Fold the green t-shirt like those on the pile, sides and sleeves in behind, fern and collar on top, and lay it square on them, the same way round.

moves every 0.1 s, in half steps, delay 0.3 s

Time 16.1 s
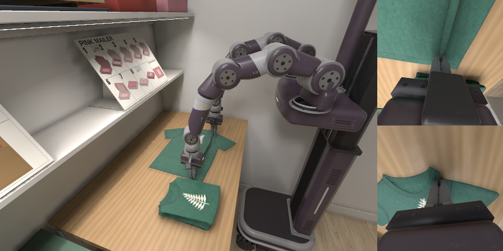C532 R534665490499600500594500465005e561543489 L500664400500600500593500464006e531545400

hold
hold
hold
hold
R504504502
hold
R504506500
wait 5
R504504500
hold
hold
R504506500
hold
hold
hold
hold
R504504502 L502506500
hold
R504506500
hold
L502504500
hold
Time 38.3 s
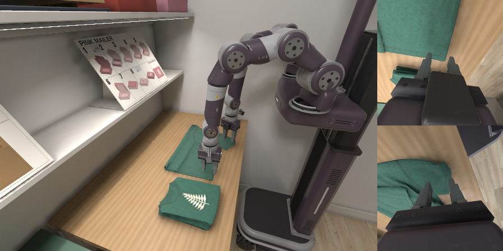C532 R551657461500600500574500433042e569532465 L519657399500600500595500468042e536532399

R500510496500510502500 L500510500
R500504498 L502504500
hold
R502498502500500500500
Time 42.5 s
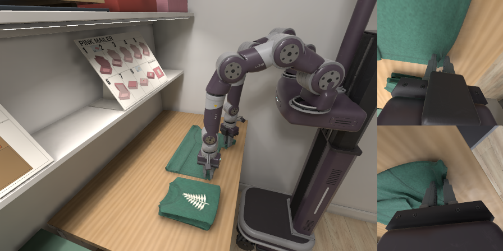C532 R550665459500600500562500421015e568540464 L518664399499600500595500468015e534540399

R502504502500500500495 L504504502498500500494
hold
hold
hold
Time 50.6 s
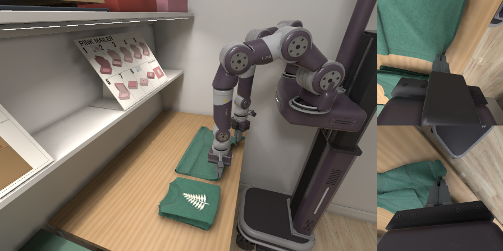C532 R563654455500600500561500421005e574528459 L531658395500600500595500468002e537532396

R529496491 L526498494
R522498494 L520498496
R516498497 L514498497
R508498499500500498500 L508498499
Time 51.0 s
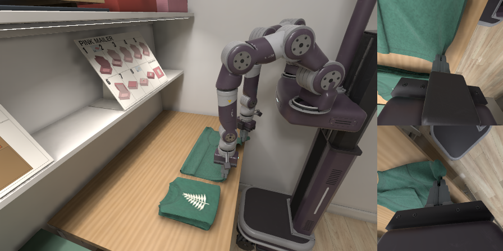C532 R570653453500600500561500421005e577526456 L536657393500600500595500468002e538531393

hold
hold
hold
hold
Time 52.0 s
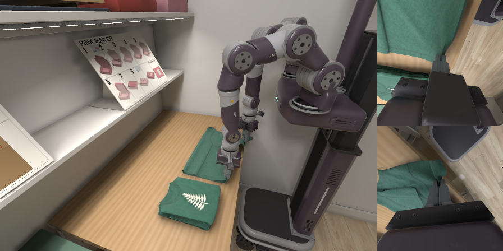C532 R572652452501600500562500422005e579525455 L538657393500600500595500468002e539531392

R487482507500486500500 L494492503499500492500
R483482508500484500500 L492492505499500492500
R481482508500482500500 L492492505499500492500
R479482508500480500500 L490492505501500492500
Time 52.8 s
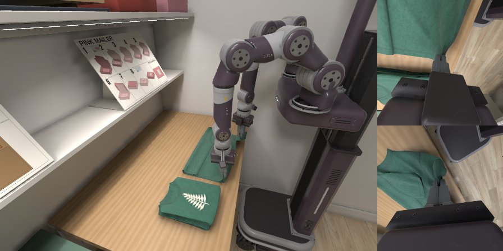C532 R565646454500600500578500437005e578520459 L535655394511599501594490468002e537530393

R473488511502478496500 L490494505499500492500
R473490511502478496500 L490494505499500492500
R473492511502480496500 L488496505499500492500
R473494509501480494500 L489496507501500490500
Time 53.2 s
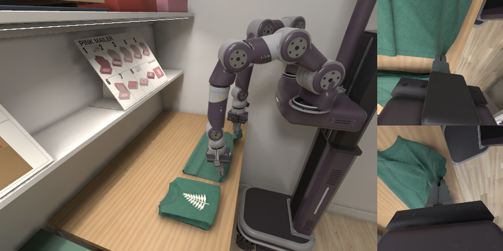C532 R559643457503600500587498450005e576519463 L532654395517598500593484468002e536530395

R473496511501478494500 L489496507499500490500
R471500511500480496500 L490498505497500490500
R473502511499480494500 L490500505497500490500
R473506513499480492500 L488500505497500490500
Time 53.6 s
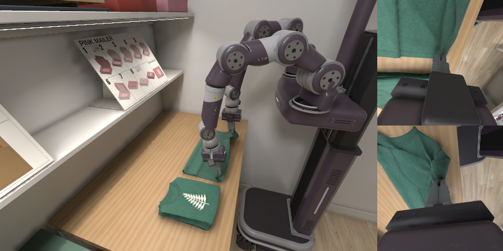C532 R552642459507600502594494465005e573519465 L529653396525597500592477468002e535531396

R471510511497478494500 L488502505497502490500
R471514511497478494500 L486504505497502490500
R473516511499480494500 L489504507497500490500
R475516510499480494500 L491504507497500490500
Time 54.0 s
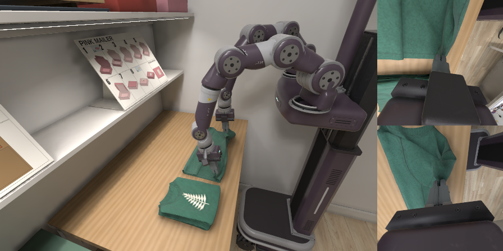C532 R545643461512599503597489481005e570523467 L526654397532595498590469469002e533535397

R475516510497480494500 L490506505497500492500
R477518510497480494500 L492506505495500492500
R481522510497480494500 L490506505495500492500
R481522508495482494500 L492506505495502494500
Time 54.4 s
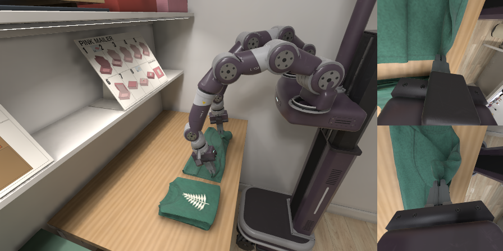C532 R539647463517598504598483497005e566530469 L523655398539592496587461469002e531540399

R483522508496484496500 L492508505495502494500
R485522507498484496500 L494508505495500494500
R486522505498486496500 L496506502497500494500
R490520505498488496500e484528503 L496506502498500496500e488518505
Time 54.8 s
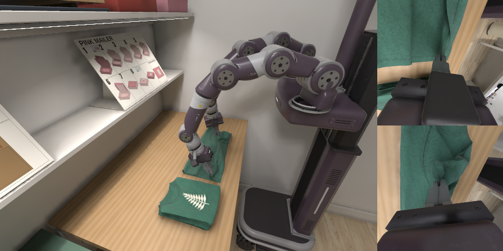C532 R534652465522597504597478511005e563539471 L521657398544589492584456470002e530545401

R494514505498490498500e484518501 L496504502498500496500
R498510504498494498500 L500504502
R498504502498496500500
L504498502498500500500
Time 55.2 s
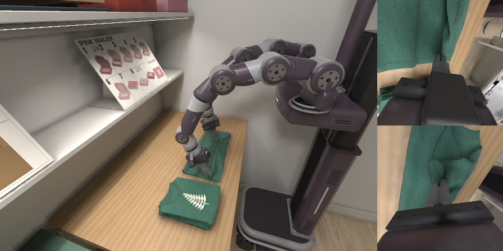C532 R531657466525597505594475522005e560546471 L519659399548587490583452471002e529550402

R502500500
hold
hold
R502498502500500500500 L498498502
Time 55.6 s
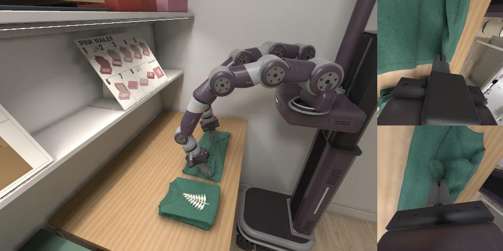C532 R530658467525597505594474524005e560548472 L519659399548587489582451471002e528552403

L496498502502500502500
R504498502 L492496503503500506500e494494501
L490496505501500506500
R504498502 L490498505501500506500
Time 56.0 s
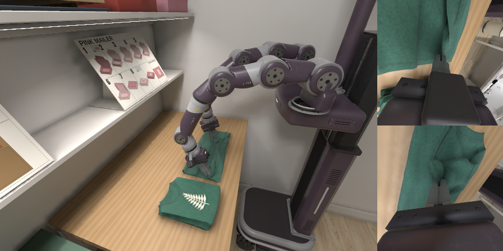C532 R530658467525597505594474524005e560549472 L518660399548587490582451471002e528552403

R504500504 L490498505503500506500
L490498505503500506500
R504498502500500498500 L490496503503500506500
R504498502 L492496503503500506500
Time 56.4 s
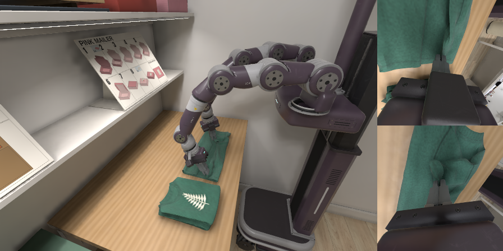C532 R531658467525597505594475524005e560548472 L516659400545589491584455470002e528551403

R504498502 L494498503501500506500
R504498502500500500495
hold
L502498502
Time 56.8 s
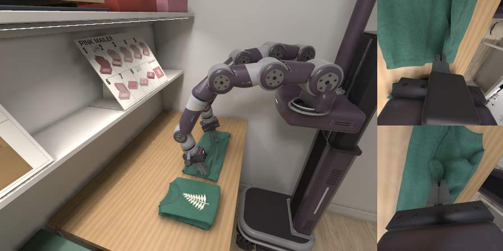C532 R531658467526596505593474524005e560549472 L514659401541591492586459470002e528550403

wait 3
R502498502500500502510 L502498502500500500510
R502498500500500502508 L502498502500500500509
hold
hold
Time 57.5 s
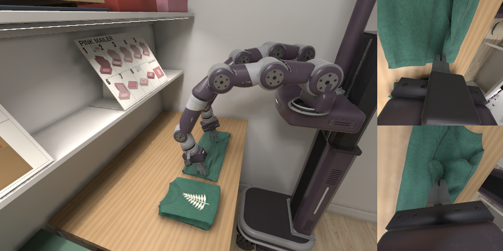C532 R531658467526596505593473524004e560549472 L513659401540591492586460470002e528549403

hold
hold
hold
hold
hold
hold
hold
hold
R502498502
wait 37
R502498502500500500509 L502496500500500500509
hold
hold
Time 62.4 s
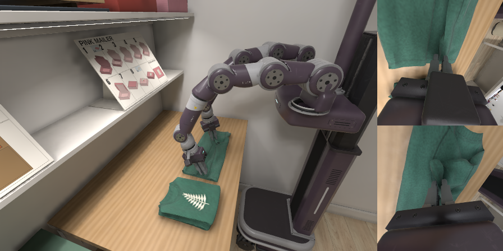C532 R531658467525597505594474524012e560548472 L513659401540591492586459470011e528549403

hold
R502498500500500500506 L504498502500500500506
hold
hold
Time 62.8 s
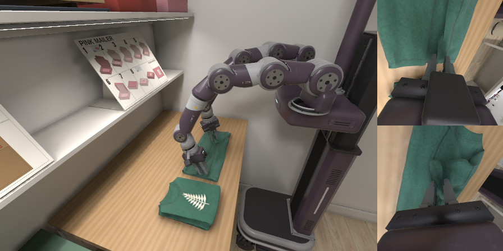C532 R531658467526597505593474524021e560548472 L513659401540591492586459470020e528549403

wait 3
R502496502 L498496502500500502500
R500492500498498502503 L494492503500500504503
R496484498498498504500 L490488503501498506500
R494478499499498506503 L486482503503498508503
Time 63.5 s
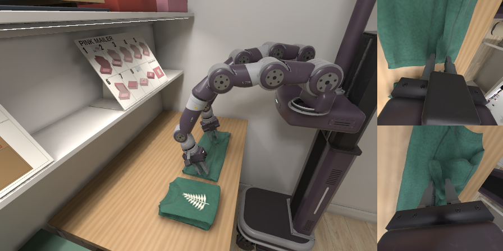C532 R531658467526596505593474524027e560549472 L513659401540591492586459470026e528549403

R490474497499498506500 L482478506503498510500
R490474497499498506503 L484476505503496512503
R488472499497496508500 L488474503503496514500
R490472503497494508503 L492472503503496512503
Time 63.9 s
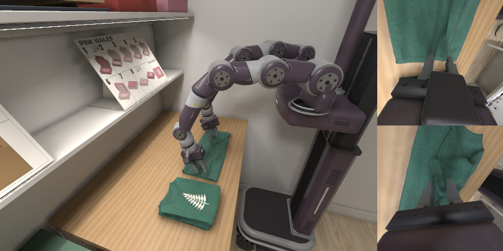C532 R530655466522597504594477526033e560545472 L510656401536593494588464470032e528546403

R490472505497490506500 L498470502499486512500
R490472505497484506503 L502468500497476514503
R489472507497480508500 L506466499497472514500
R491472509495478509503 L510466497497472514503
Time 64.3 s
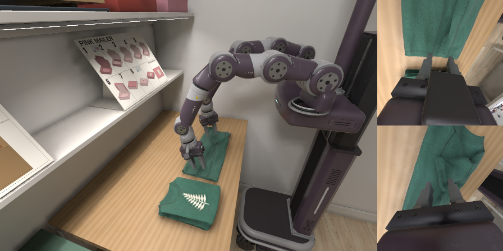C532 R527649466517599503594483530039e561539472 L508651402527596497592473473038e529539402

R489474509495478509500 L512470497497472514500
R489478509497478508500 L514474497497472514500
R489482509497478506500 L516478497497470510500
R491486511497478506503e503496506 L518482494497468508503e504472496
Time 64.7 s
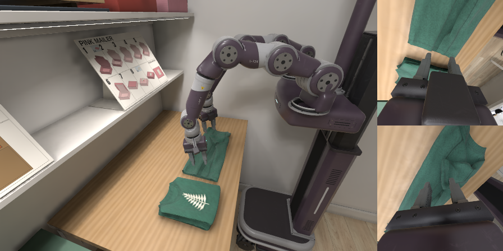C532 R524643468510599502589490544045e562533473 L509644401516599500599484494044e531528401

R489488511499476506500 L522484494497466508500
R489490511498476504500 L526488494499468506500
R491492513498478504500 L530490493499468506500
R489490513499478506500 L530488493499468506500
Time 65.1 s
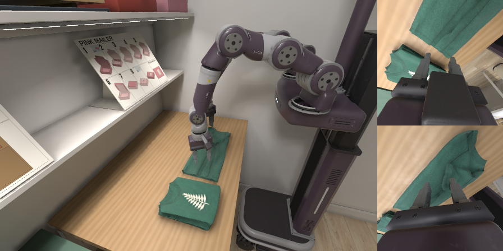C532 R521640470505600501580495559048e563529475 L512640400507600500598493518047e534520400

R493494511498480504500 L530492493499472506500
R493496509498482504503 L528494493498476504503
R495496509498488504500 L520496496498482502500
R497498506500492502500 L514498499500490502500
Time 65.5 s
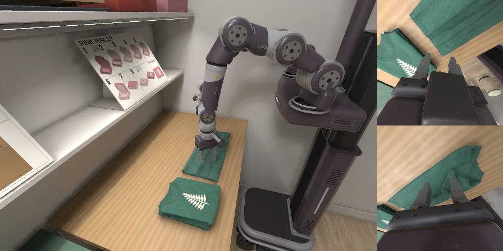C532 R518638472502600501569498573048e563528477 L518638399502600501591498542047e536515398

L508498499500496502500
hold
hold
hold
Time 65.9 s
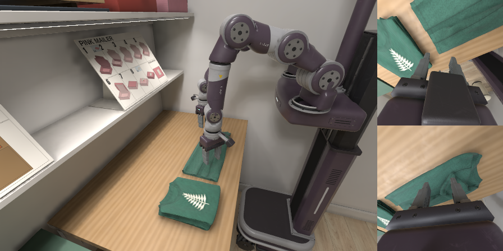C532 R517638473500600500562500578051e563528478 L521638398500600500586500552050e537513398

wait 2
L502498502
L502498504 B500501500
L505498508 B500503500
L505498510 B500504500
L505498510 B500505500
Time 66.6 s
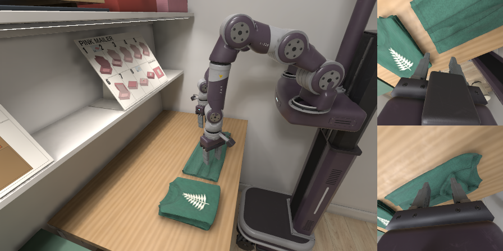C532 R517638473500600500562500578051e563528478 L522638398500600500585500552050e537513397

L505498514 B500506500
L507498515 B500508500
L508498517 B500509500
L508498519 B500510500
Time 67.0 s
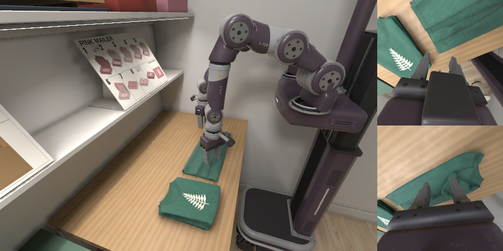C532 R516638471500600500562500578051e562528476 L522638398500600500585500552050e536513397

L510498521 B500511500
L510498523 B500512500
L511498527 B500513500
L513498527 B500514500
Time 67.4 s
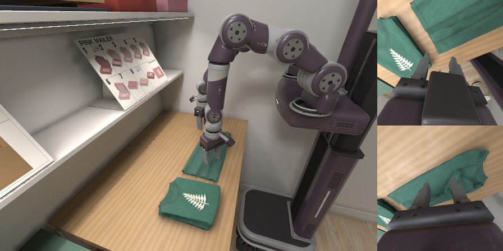C532 R515638468500600500562500578051e561528473 L522638398499600500585500552050e535513397

L513498527 B500514500
L511498529 B500515500
L511496531 B500515500
L511496533 B500516500
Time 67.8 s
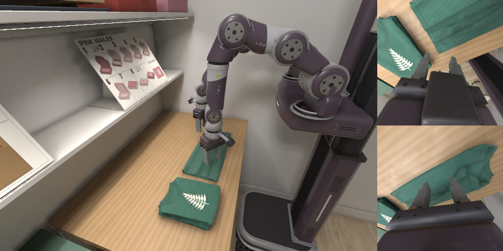C532 R513638462500600500562500578051e559528467 L522638398500600500585500552050e534513396

L511498533 B500517500
L513498531 B500517499
L513498531 B500516499
L511498533 B500516500
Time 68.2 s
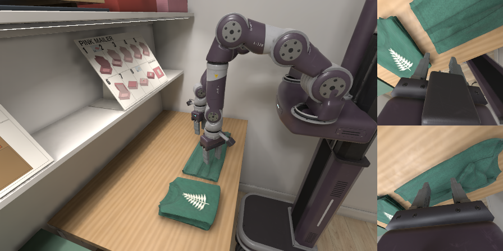C532 R511638456500600500562500578051e557528461 L522638398499600500585500552050e533512396

L513498535 B500517500
L513498531 B500516500
L511498531 B500516500
L511496531 B500516500
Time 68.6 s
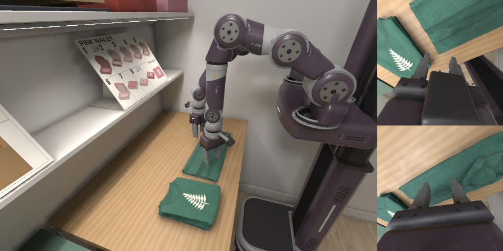C532 R508638449500600500562500578051e555528454 L522638398500600500585500552050e532513395

L511496529 B500515500
L511498527 B500514500
L511498527 B500514500
L510498525 B500513500
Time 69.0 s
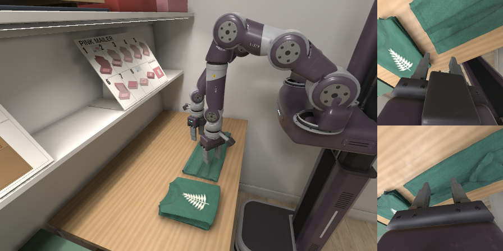C532 R506638442500600500562500578051e552528447 L522638398500600500585500552050e532512394

L508498523 B500512500
L508498523 B500511500
L508498521 B500510500
L508498517 B500509500
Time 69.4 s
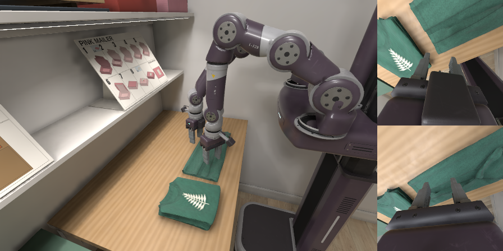C532 R504638436500600500562500578051e550528442 L522638398500600500586500552050e532513393

L507498515 B500508500
L505498514 B500506500
L505498510 B500505500
L505498510 B500504500
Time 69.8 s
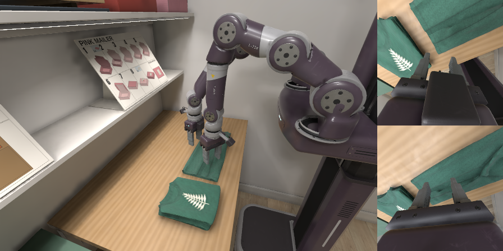C532 R503638432500600500562500578051e549528437 L522638398500600500586500552050e532513392

B500503500
L502498504
hold
hold
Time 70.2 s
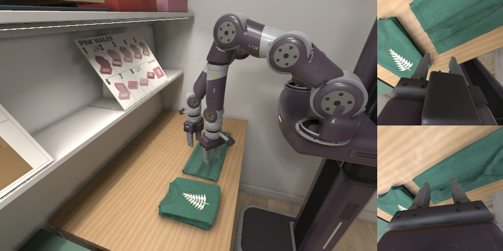C532 R502638430500600500562500578051e548528435 L522638398500600500586500552050e533513392

hold
hold
hold
R500498496500498500500 L504500500500498500500
